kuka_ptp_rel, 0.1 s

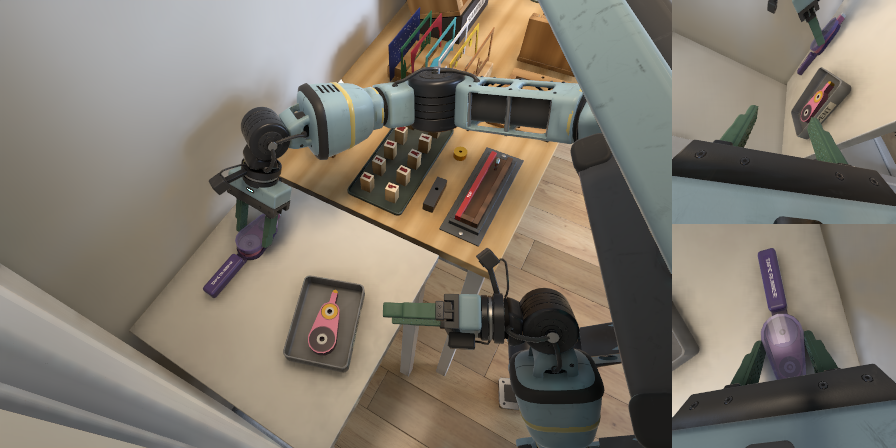R joints 103 30 -61 63 -99 75 -34, 701 -198 32, 24 40 -88, 87 -50 1, 54. L joints 42 -2 -64 131 -58 -83 144, 428 -18 111, 99 -5 -15, -16 -23 -96, 70. Torso joints 330. Base. Camera 429 234 774, 13 -52 -84, -99 -9 -10

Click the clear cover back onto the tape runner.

R: PTP_REL {A1 0.38, A2 -0.64, A3 -0.27, A4 -0.77, A5 -0.18, A6 0.34, A7 0.06}
R: GRIP(40.7)
